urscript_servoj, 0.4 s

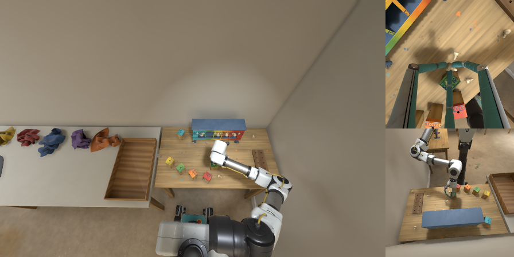R joints 47 40 -75 115 41 -95 -128, 519 -175 924, 19 -16 -97, -94 -31 -13, 15, tips 0 -15 198, 12 6 198, -12 6 198. Torso joints 527. Base. Camera 45 -4 2039, 54 5 -84, 8 -100 0
servoj([0.8174, 0.7054, -1.3080, 2.0070, 0.7202, -1.6617, -2.2364])
rq_move(233)
set_thumb([0.000, -0.015, 0.198])
set_index([0.012, 0.006, 0.198])
set_middle([-0.012, 0.006, 0.198])
set_torso([0.527])
set_base([0.000, 0.000, 0.0000])

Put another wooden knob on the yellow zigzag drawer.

servoj([0.7429, 0.5103, -1.3671, 2.0980, 0.4186, -1.7161, -1.8467])
rq_move(255)
set_thumb([0.000, -0.008, 0.196])
set_index([0.010, 0.002, 0.197])
set_middle([-0.011, 0.003, 0.197])
